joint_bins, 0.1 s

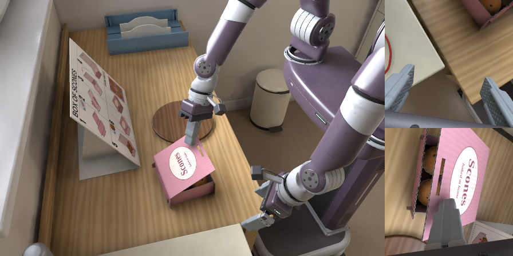R joints -14 19 46 82 52 17 27, 507 -22 133, 31 31 -90, 81 41 42, 0. L joints 22 13 44 106 80 25 38, 412 234 120, 34 -31 -89, -68 -73 0, 94. Torso joints 703. Base. Camera 683 579 803, -21 -68 -70, -96 29 1

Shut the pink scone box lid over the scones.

128 129 139 120 137 127 119 0 128 128 128 128 128 128 128 255 128 128 128 128
